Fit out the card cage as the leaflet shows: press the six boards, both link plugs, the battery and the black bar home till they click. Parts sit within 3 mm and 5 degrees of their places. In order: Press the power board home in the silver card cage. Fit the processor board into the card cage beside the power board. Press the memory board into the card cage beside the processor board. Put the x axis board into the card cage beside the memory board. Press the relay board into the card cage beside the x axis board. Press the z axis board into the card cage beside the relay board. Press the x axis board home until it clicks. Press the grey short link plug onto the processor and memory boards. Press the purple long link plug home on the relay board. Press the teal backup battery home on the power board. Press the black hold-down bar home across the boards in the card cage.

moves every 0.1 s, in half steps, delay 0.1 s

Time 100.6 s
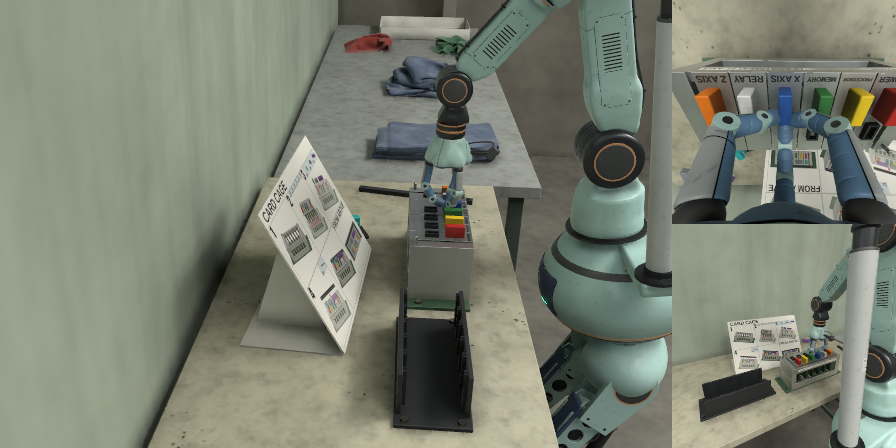C525 R562665635499600499442499418007t500487642i507511643m494506641e625542630

Rt500497500i503502500m498501500
hold
R504500498
R502488497
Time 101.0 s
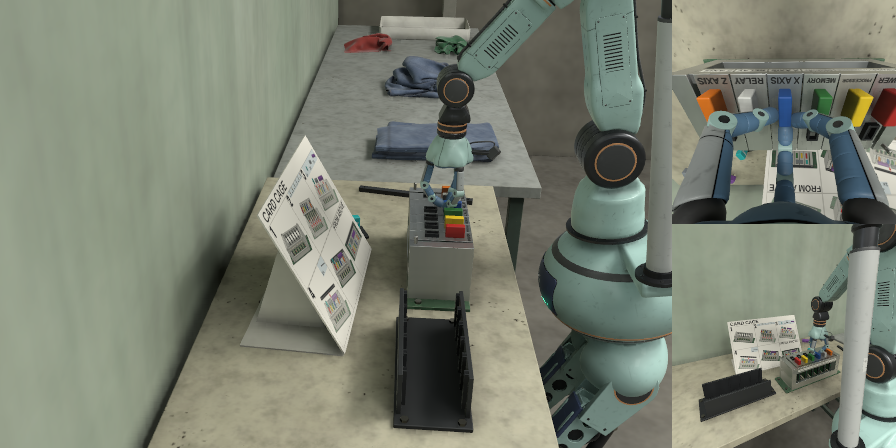C525 R562665635499600499442499419012t500484643i508512643m490508642e625542630

R502472497i503500501
R501454498m503498498
R502444501t500499500i504501501m499500500
R499450502t500497502i507500502m493503503
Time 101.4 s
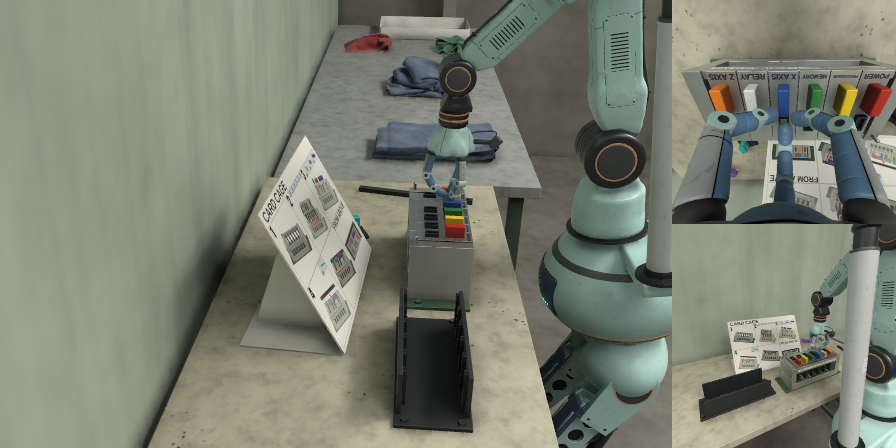C525 R563656635499600500442499419013t500484643i511513644m492506641e632541629

R499464502t500494503i508500502m490504505
R498482499t500494503i507499502m491504504
Rm494503503
Rt500497501i503500501
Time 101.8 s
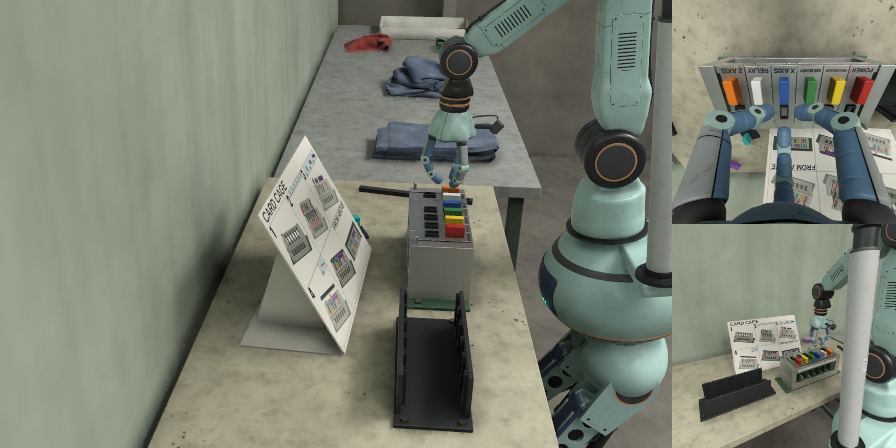C525 R562651635499600500442499419029t500478646i519512646m481511646e635540629

Rm498501501
hold
B502495500
B505487500
B509479500
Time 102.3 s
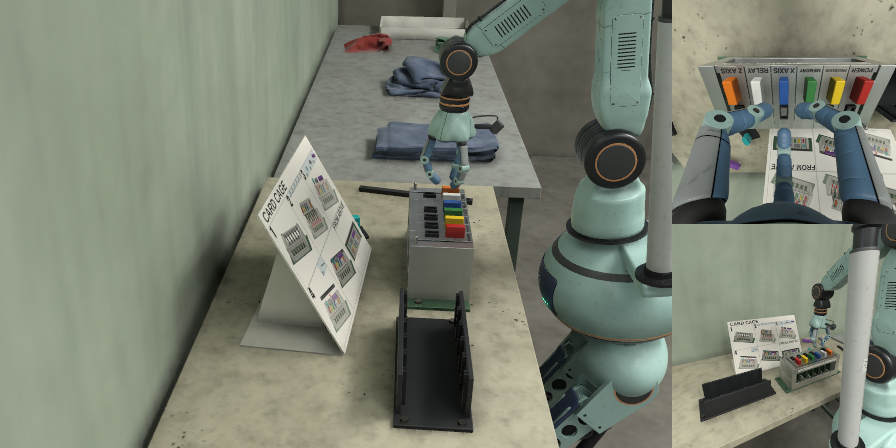C525 R562651635499600500442500419031t500476646i520512646m480512646e635540631

B512473500
B514471501
Rm499500500 B513473501
B510477500
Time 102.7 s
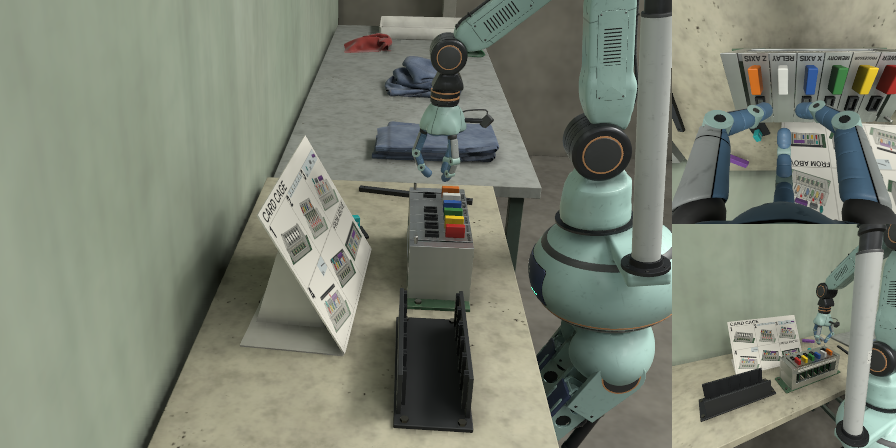C525 R558651648499600500442499419031t500476646i520512646m480512646e630540643

R501500498 B507484500
hold
hold
hold
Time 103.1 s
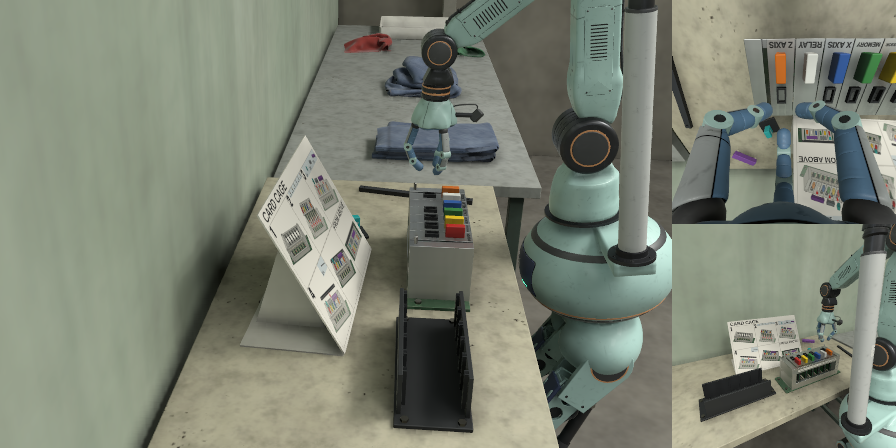C525 R556651654499600500442499419031t500476646i520512646m479512646e629540648

hold
hold
hold
hold
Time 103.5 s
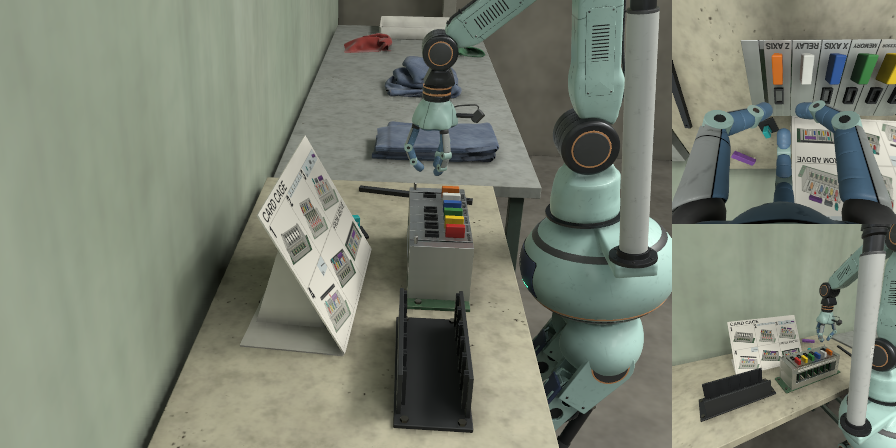C525 R556651654499600500442499419031t500476646i520512646m479512646e629540648

hold
hold
R485506516500498500500t500494500i505503500m495503500
R469512534500496500500t500490500i509505500m491505500
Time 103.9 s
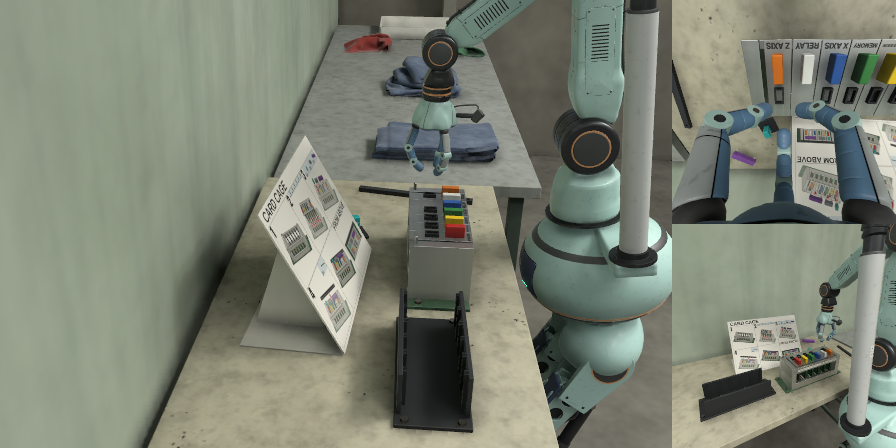C525 R556651654499600500442499418032t500476646i520512646m479512646e627541648

R448518554500494500500
R433524570500492500500
R422528581500490500500
R418530586502490501500
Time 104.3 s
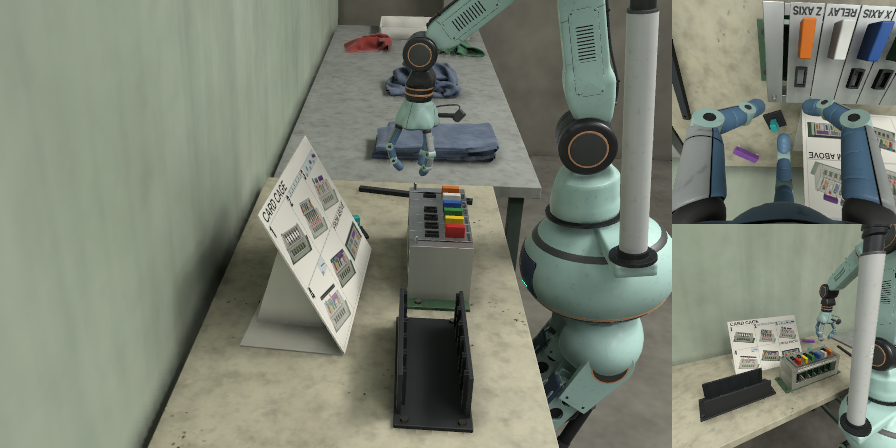C525 R541656669500600499447499415051t500466646i529517646m471517646e611544651

R418530586502490501500
R419530584502488501500
R418530586502488501500
R418530586502490501500
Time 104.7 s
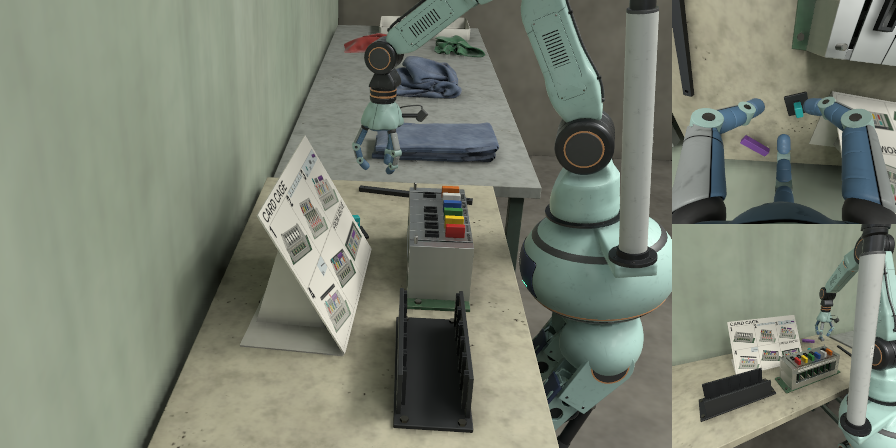C525 R524663687500600499455499411052t500466646i529517646m470517646e591552660

R417530587502490501500
R417530587502490501500
R418530586502490501500
R418530586502490501500
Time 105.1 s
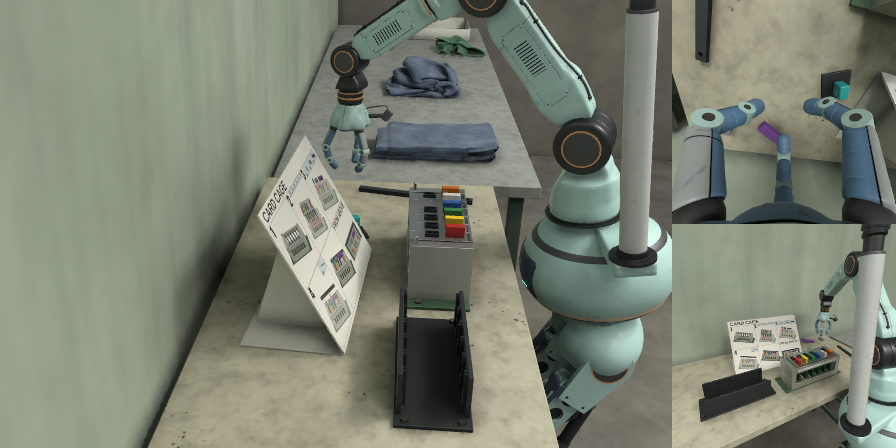C525 R506669706501600499461499408052t500466646i529517646m470517646e575567672

R418532586502488501500
R418534586502490501500
R425540576502492501500
R437546565502492501500
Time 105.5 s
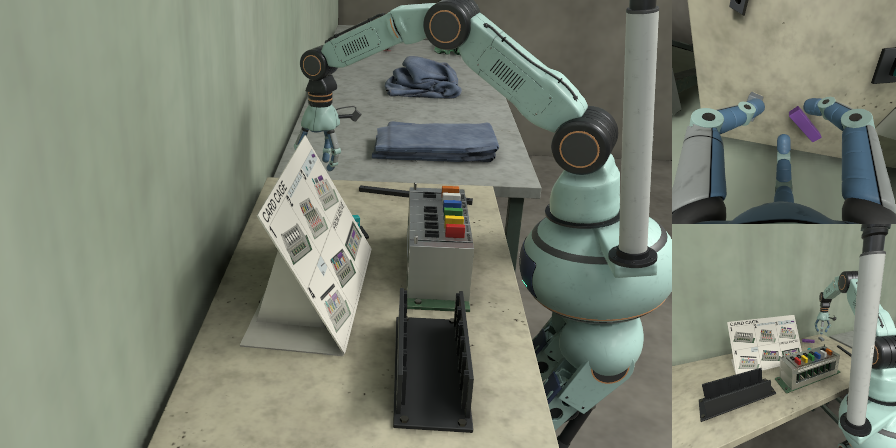C525 R490677724501600499468500405052t500466646i529517646m470517646e562589684

R458546541
R481542518502498504500
R494526505
hold
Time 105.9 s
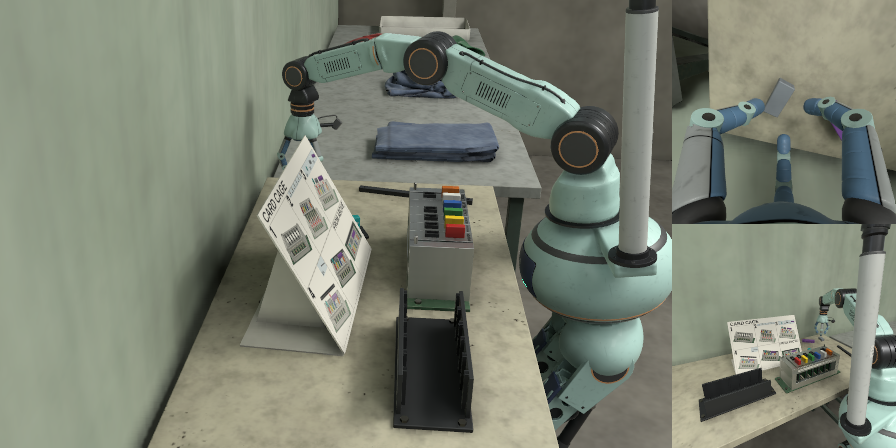C525 R484685730500600500471500404052t500466646i529517646m470517646e557602688

R498500499500500500500
hold
hold
R499512502500498500500
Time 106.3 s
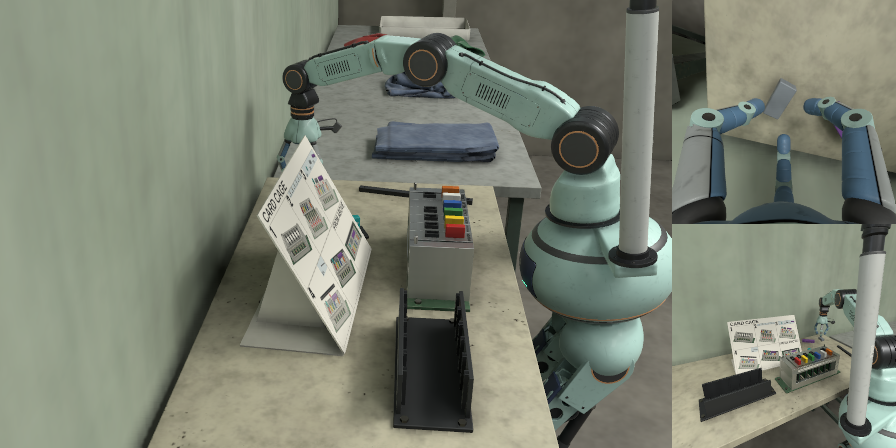C525 R484685730500600500471500404052t500466646i529517646m470517646e557602688

R500526503500496500500
R500534503
R500534500
R500532500
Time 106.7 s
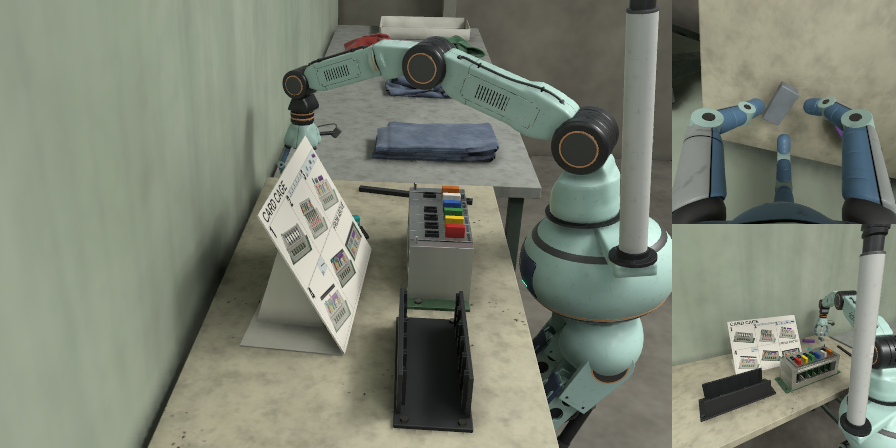C525 R484691730500600500472500404052t500466646i529517646m470517646e556605689

R500526500
R500516500
hold
hold
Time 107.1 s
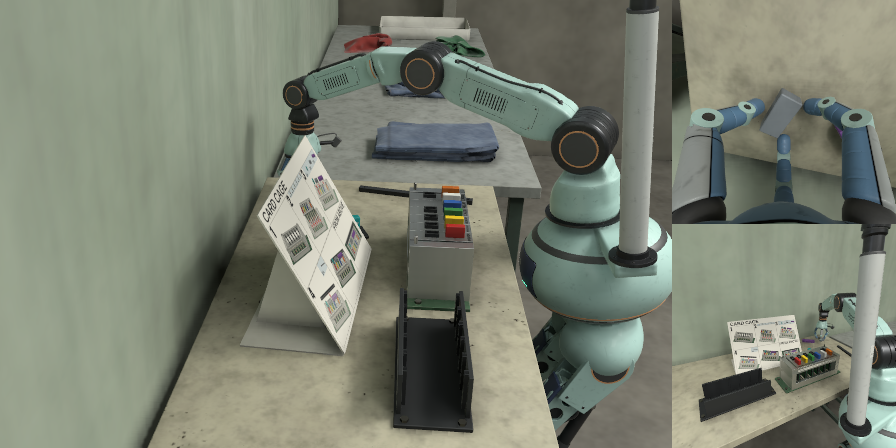C525 R484695730500600500472500404052t500466646i529517646m470517646e556607689

Rt500505500i495497500m505498500
Rt500511500i490494500m510495500
Rt500511500i490494500m510494500
Rt500510500i491495500m509494500
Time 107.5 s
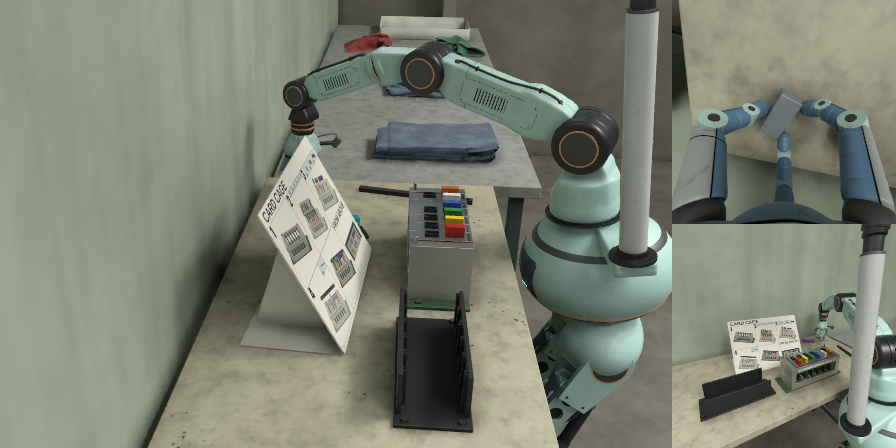C525 R484695730500600500472500404036t500474647i522513647m477514647e556607689

Rt500511495i485491492m515491492
Rt500529482i466479473m534479473
Rt500542467i457472451m544473451
Rt500543465i465473459m535473460
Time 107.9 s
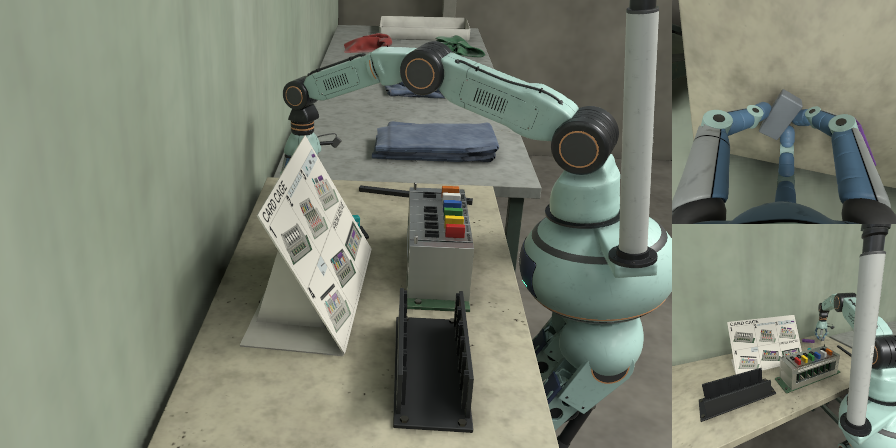C525 R484695730500600500472500404017t500476645i505512640m494512640e556607689

Rt500546463i468473460m529471466
Rt500544467m531473462
hold
R500496500
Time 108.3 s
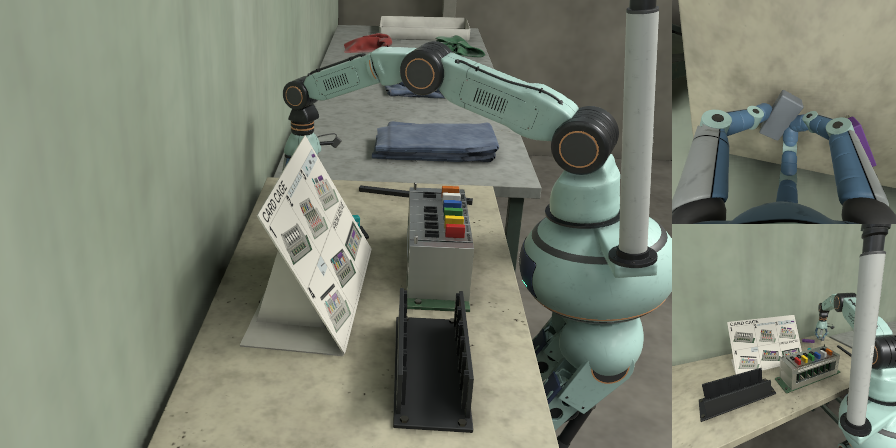C525 R484695730500600500472500404017t500477645i505512640m495512639e556607689

R500478500
R504460495
R516446472500510500500
R533440445500520500500
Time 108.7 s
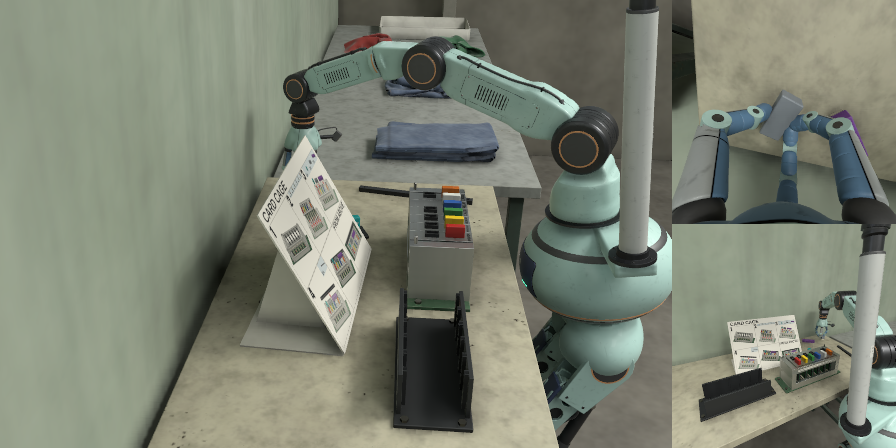C525 R485688728500600500470500405017t500477645i505512640m495512639e558600687

R549446421501528498500
R558460409501534498500
R562468401500536497500
R560468403498534499500
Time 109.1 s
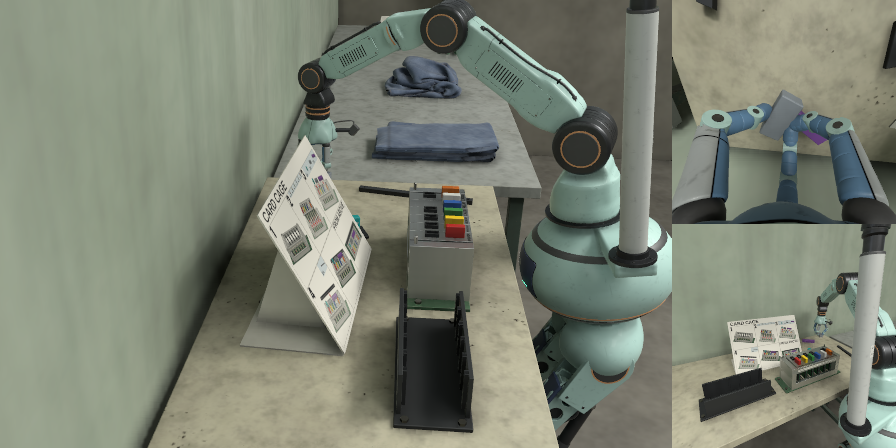C525 R498678706500600501445500416017t500477645i505512640m495512639e567577675

R560468403498534499500
R559468404500536497500
R559470404500536497500
R560468403498536499500
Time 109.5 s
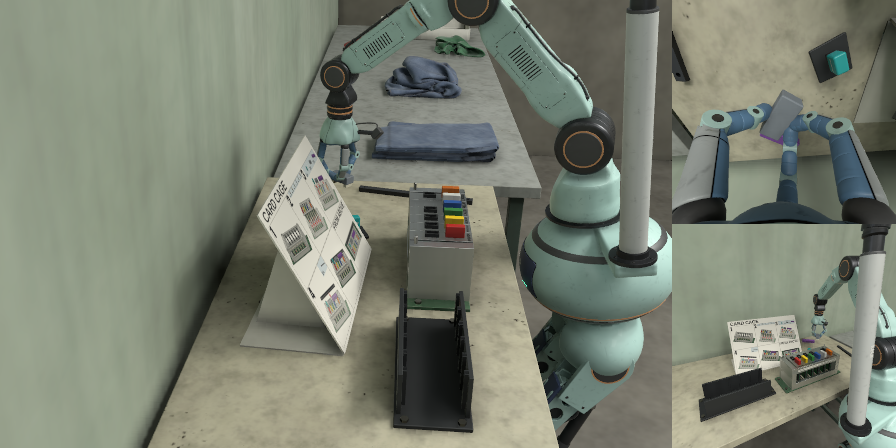C525 R511671686500600501425501433017t500477645i505512640m495512639e578561663

R562468401498536499500
R560468400500536497500
R558468403500536497500
R559468401500536497500
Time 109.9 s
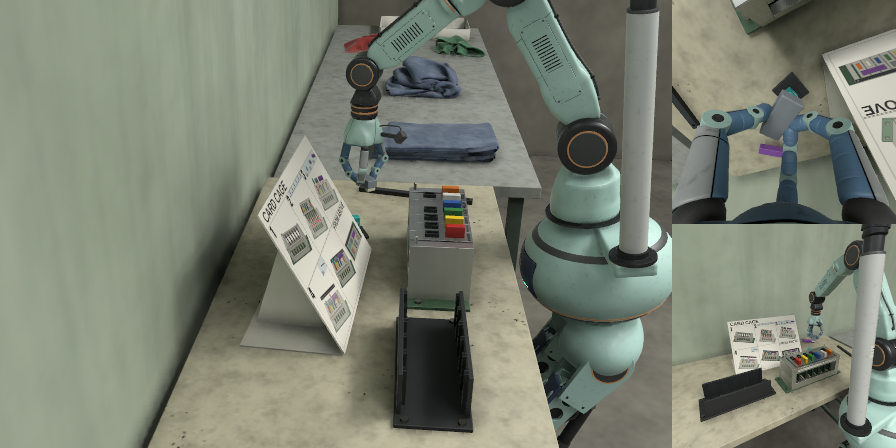C525 R523665667501600501412501453017t500477645i505512640m495512639e592551653

R560468403498536499500
R560468403498536499500
R558468403500536497500
R559468401500536497500
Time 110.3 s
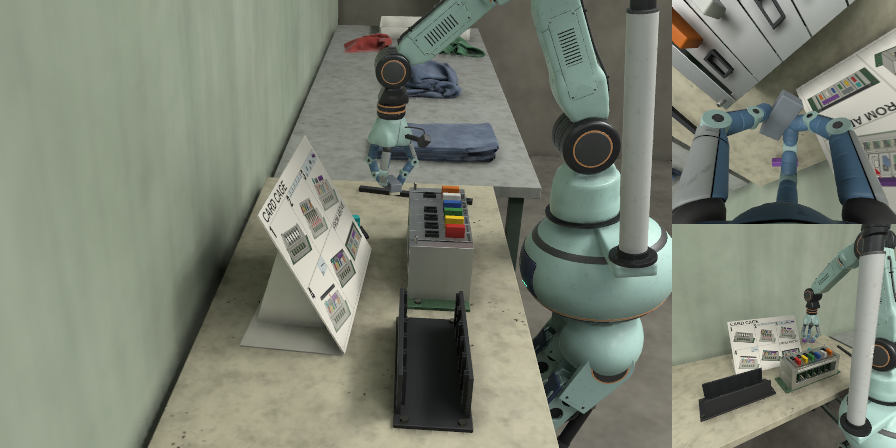C525 R538657643501600501402502482017t500477645i505512640m495512639e606545647

R556470405498534499500
R555472406498534499500
R548488418498530499500
R536508437498522499500
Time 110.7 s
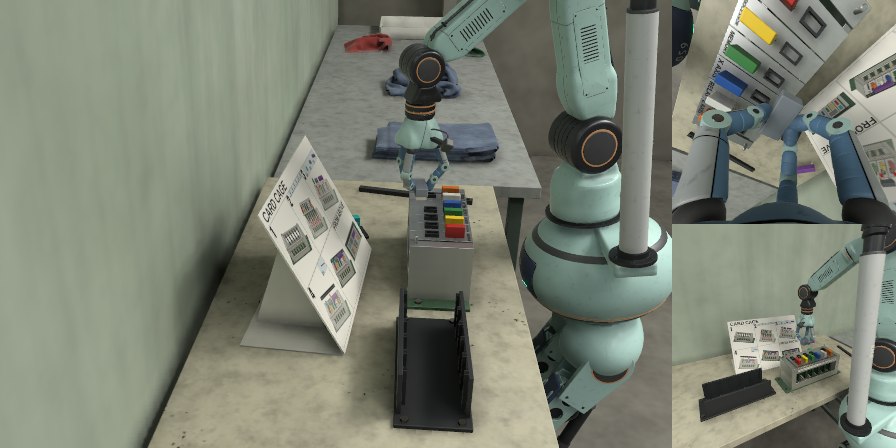C525 R548653626501600501400501503017t500477645i505512640m495512639e617542646

R518528464497512498500
R505534486497506498500
R501524496498502499500
hold
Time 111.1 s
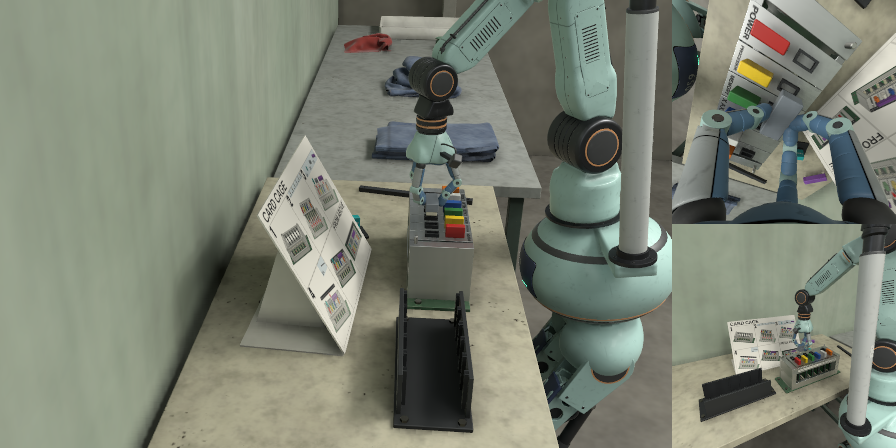C525 R551659621502600500400502509017t500477645i505512640m495512639e614543645

hold
R500500500
R500502500498500499500
R499508502492502497500
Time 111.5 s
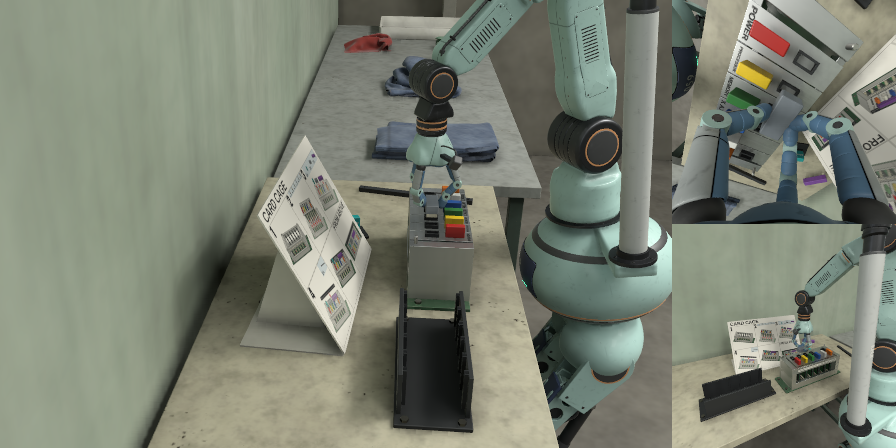C525 R551659621503600499400503509017t500477645i505512640m495512639e614543645

R499512502488502493500
R499514502
R500514500
R501516498
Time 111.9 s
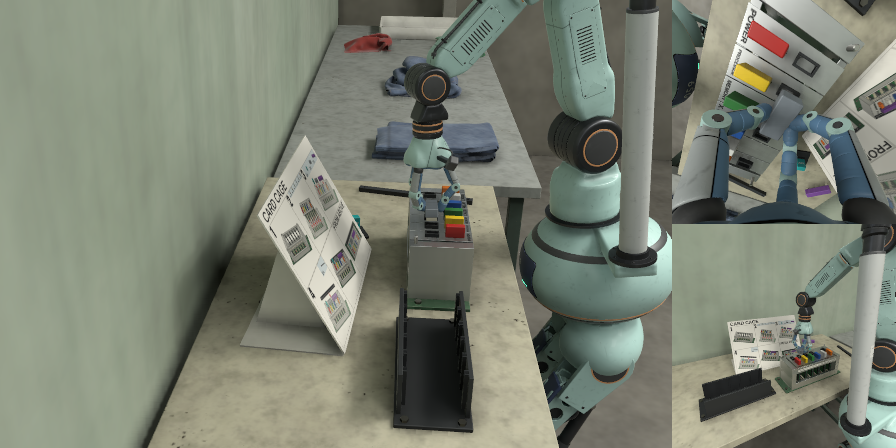C525 R551662621506600494401506509017t500477645i505512640m495512639e611543644

R500518500
R500520500
R500522500
R500522500
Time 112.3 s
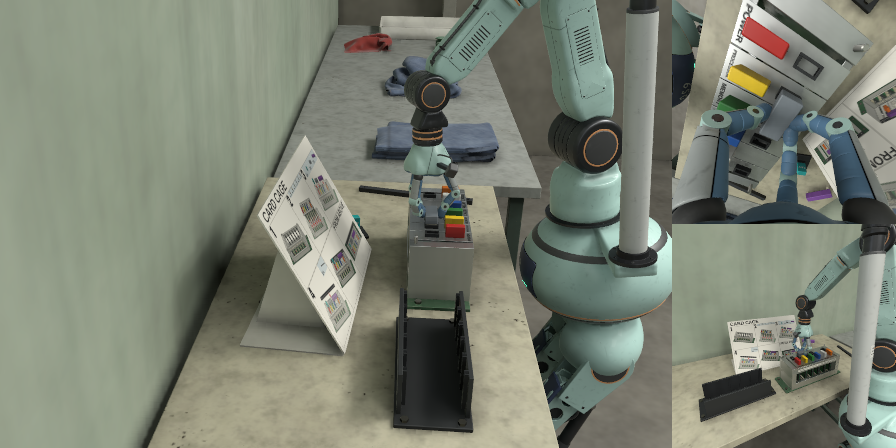C525 R551665621506600494401506509017t500476645i505512639m495512639e609544644

R500526500
R500530500
R500534500t500544468i468473461m531473463
hold
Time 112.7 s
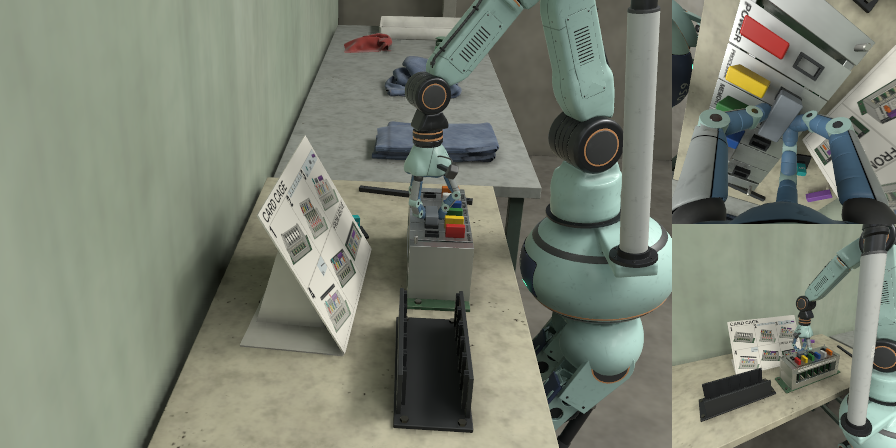C525 R551666621505600494401506509016t500476644i505511639m496511638e608544644

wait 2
R500522500
R500514500
R500504500
R500496500
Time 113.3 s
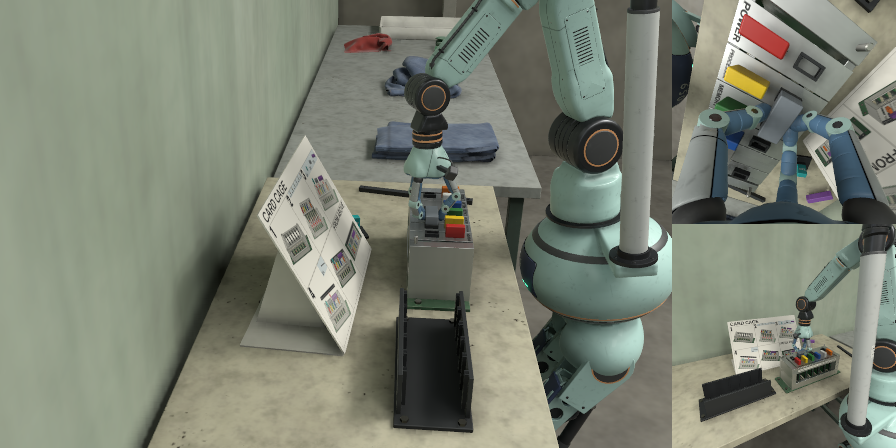C525 R551666621506600494401506509017t500476644i504512639m496512639e608544644

R500494500m531473462
Ri468473460
Rm531473461
hold
R500496500498500499500t500536479i473477472m526478473
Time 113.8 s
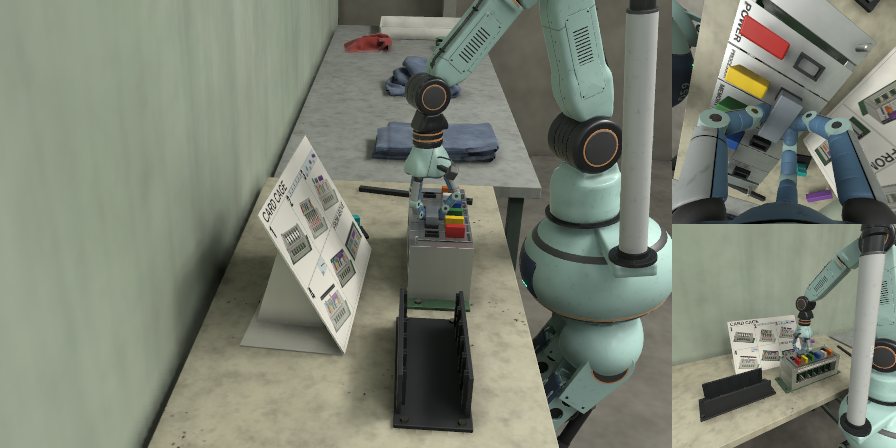C525 R551666621505600494401506509017t500476644i504511640m496512639e609544644

R500498500t500513495i489491493m510491493
R500500500t500499500i501500500m499500500
R500502500t500497499i502501500m498501500
Rt500496500i503502500m497502500
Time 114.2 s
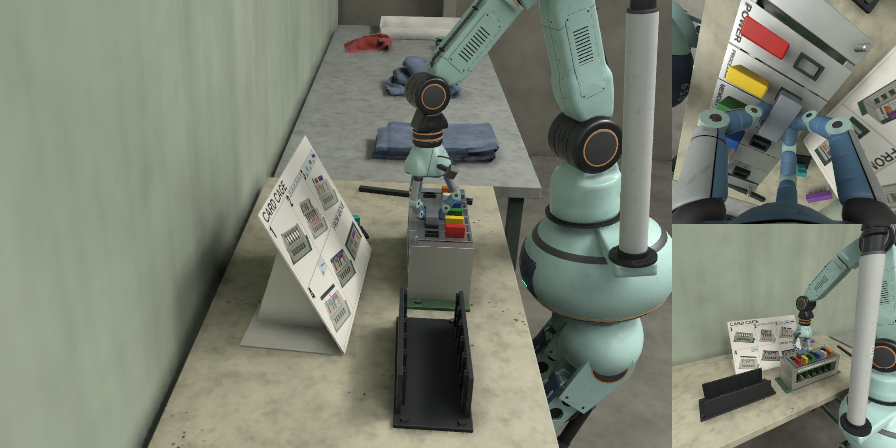C525 R551666621506600493401506509021t500473645i506512641m493512640e609544644

hold
R500498500t500498500
R500482500t500501500i506502501m494502501
R499462502t500502500i509503502m492502502
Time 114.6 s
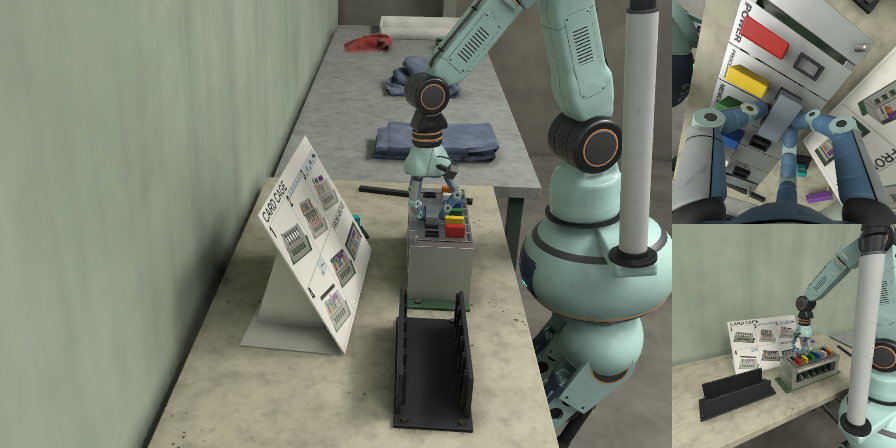C525 R551664621506600493401507509026t500471645i509514641m491514640e609544644

R491442515502504501500t500501501i512502504m488502504
R479436534502506501500t500496502i514502504m486502505
R461464561501512498500t500495501i512502503m488502504
R443498583503516500500t500495501i509501502m491502502
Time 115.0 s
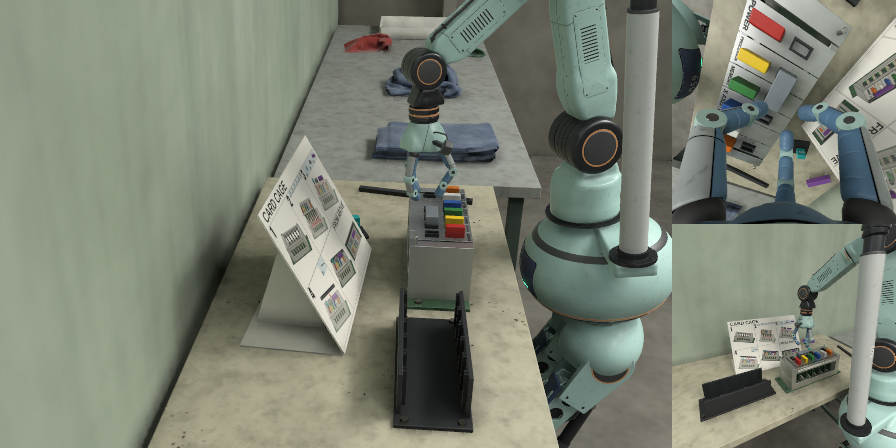C525 R545653631505600494402506516045t500468646i525517646m475516646e614543646

R436516592504518501500i505501501m495501501
R436522595504518501500
R438522593504518501500
R433524592503518502500i501500500m499500500
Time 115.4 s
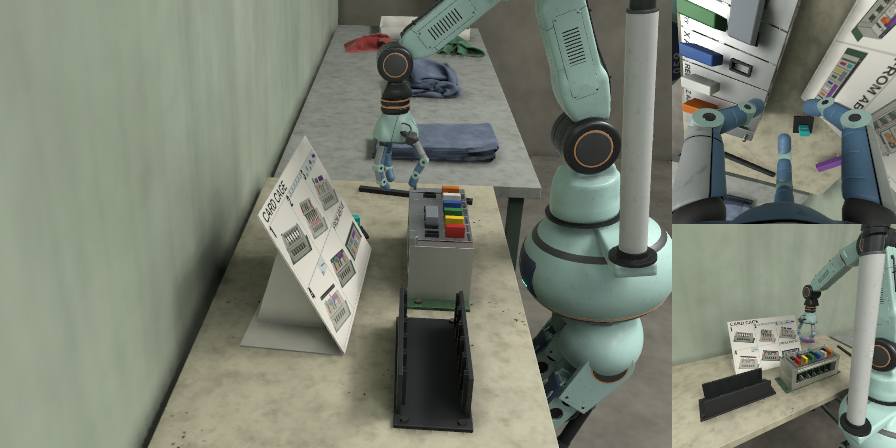C525 R531657651505600495405506529051t500466646i528517646m472517646e602546649

R430526590503518502500
R428528589504520501500
R428528586506520502500
R427530585505518504500
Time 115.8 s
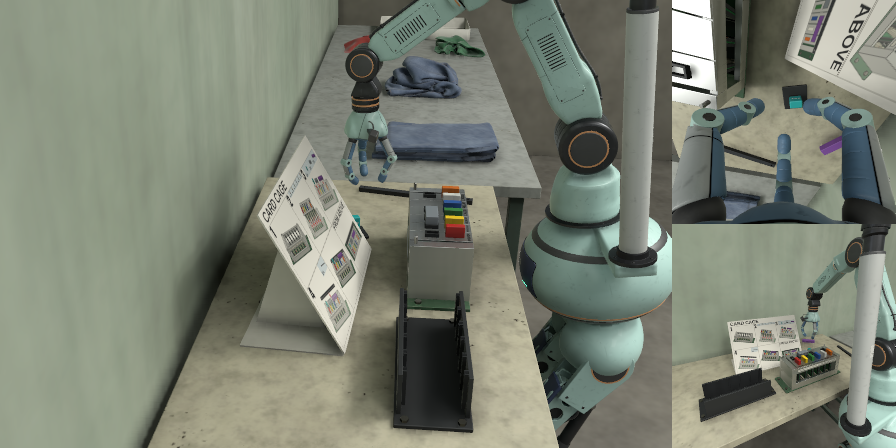C525 R518662668504600496409505541051t500466646i529517646m471517646e588554655

R425532581503518502500
R420534580503518502500
R419534579503518502500
R419534579505520504500
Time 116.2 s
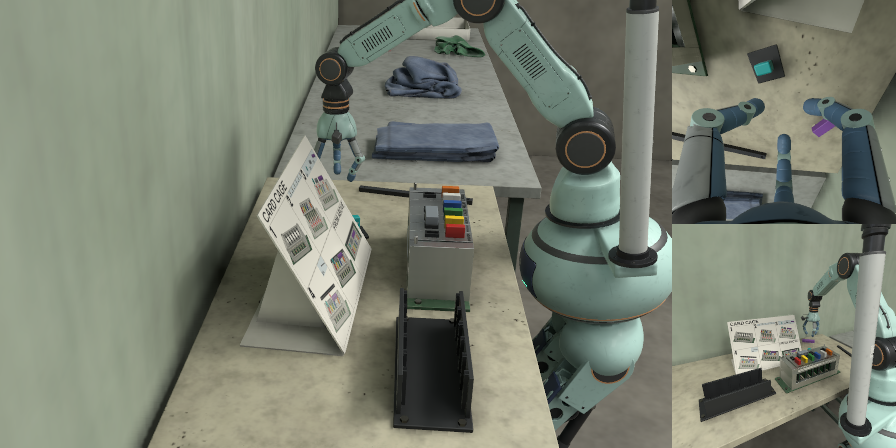C525 R499669688502600498416503555051t500466646i529517646m471517646e573566664

R421536578505520504500
R423538577503518502500
R430544567503516502500
R443550554503512502500
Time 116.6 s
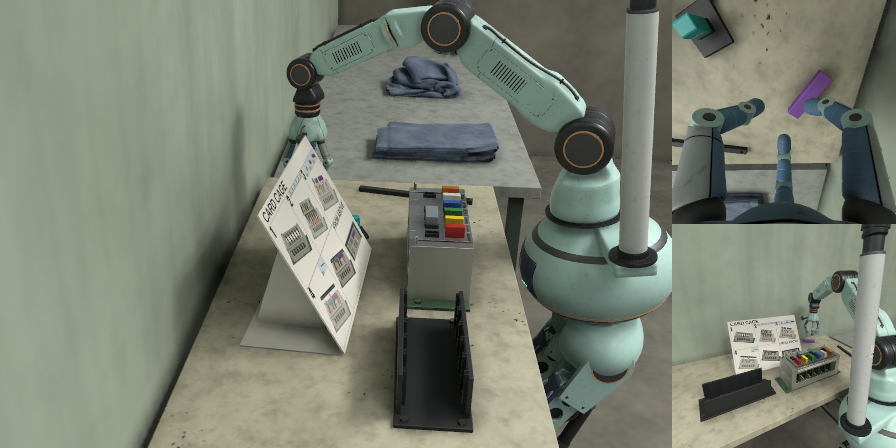C525 R485676702501600499423502564051t500466646i529517646m471517646e560584673

R464550533502508504500
R482542514
R495526504
hold
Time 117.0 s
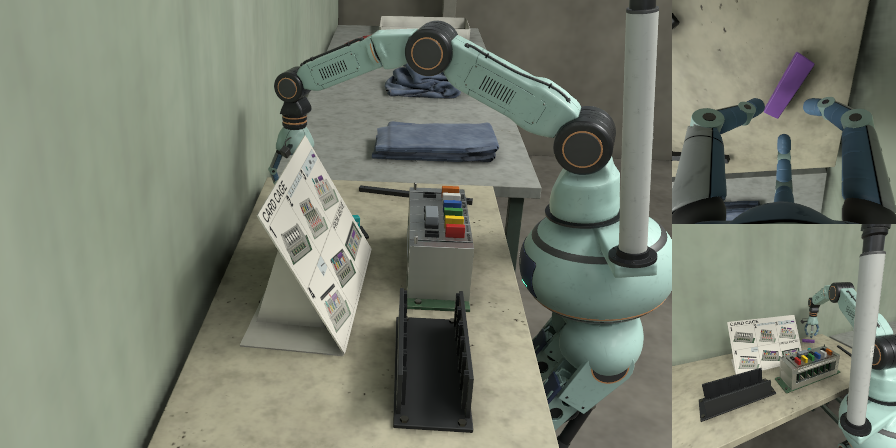C525 R480685707500600500426500567051t500466646i529517646m471517646e556593676

R500502500
hold
R498502499
R498512499
R500526500
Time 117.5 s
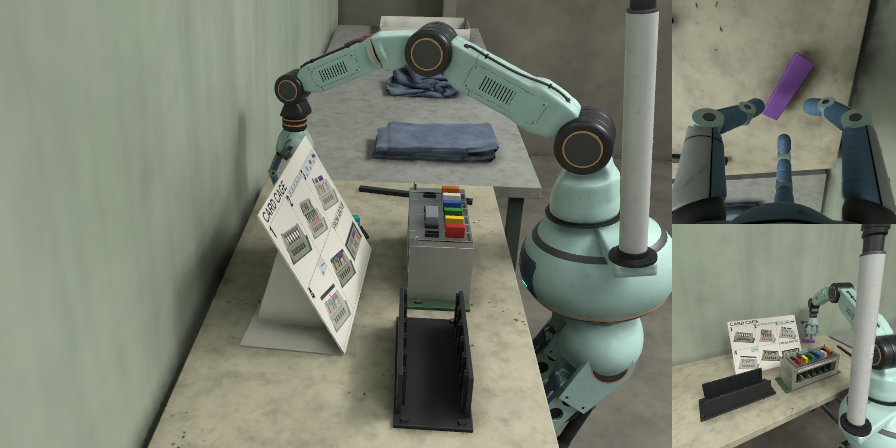C525 R480686707500600500426500567051t500466646i529517646m471517646e556594676

R500534500
R500532500
R500530500
R500528500
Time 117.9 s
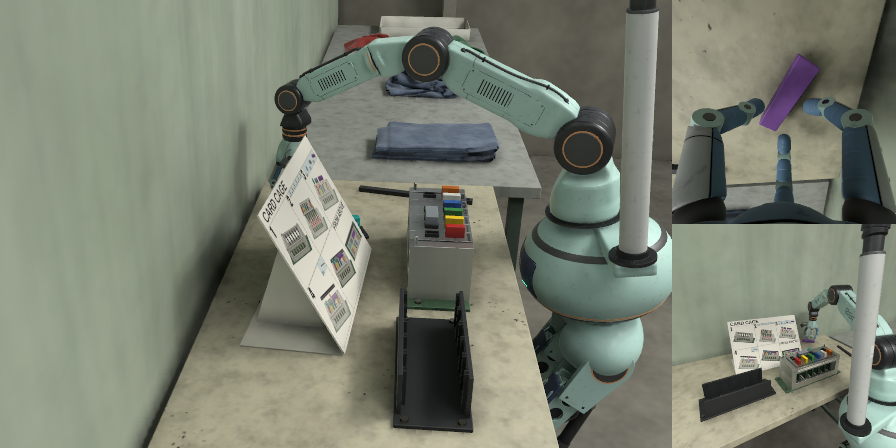C525 R480693707500600500426500567051t500466646i529517646m471517646e554597677

R500516500
hold
hold
Rt500511500i490494500m510494500
Rt500512500
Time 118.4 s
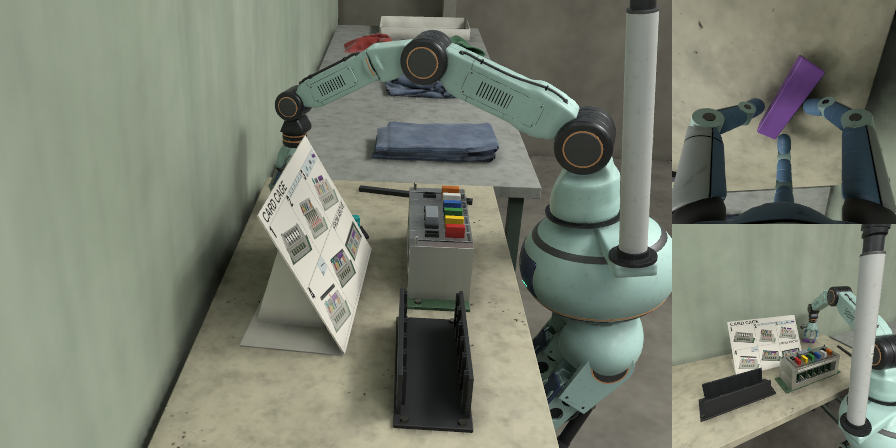C525 R480695707500600500426500567048t500468647i528516646m472516646e554598677

Rt500512500i490494500m510494500
Rt500507497i490494496m510494496
Rt500525486i470482479m530481479
Rt500540470i457473456m543473456
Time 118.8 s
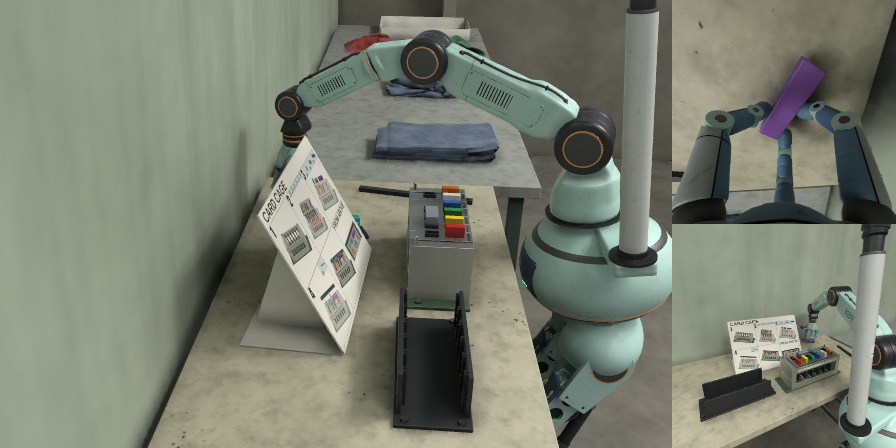C525 R480695707500600500426500567020t500476646i509512642m490512642e554598677

Rt500543466i460473452m540473452
Rt500545465i468473460m533473459
hold
Rt500544467
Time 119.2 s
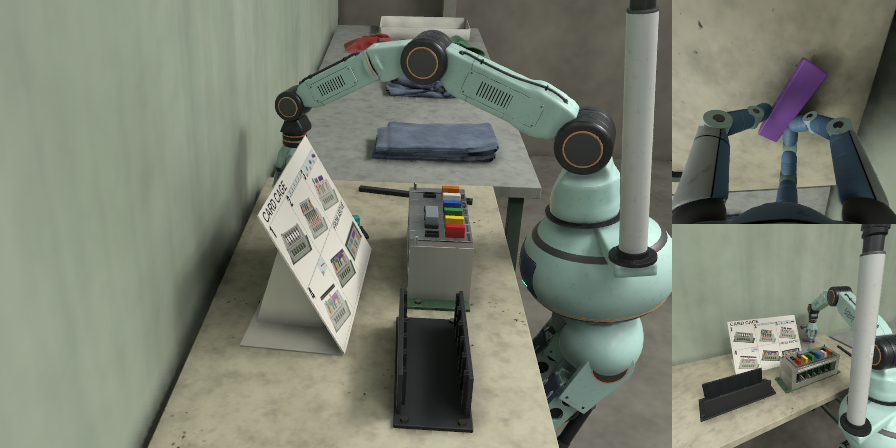C525 R480695707500600500426500567017t500477645i504512639m495512640e554598677

hold
R500488500
R500466500
R516446489501496498500
